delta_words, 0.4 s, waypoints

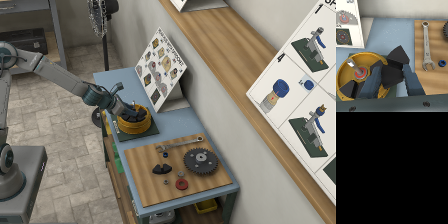R -116 1053 1201, 67 65 36, 48 -1 -88, 36. Base. Camera 2067, 3 66 75, 100 -4 0

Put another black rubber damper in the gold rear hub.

R left 27 up 28 away 96 ccw 11 close 10
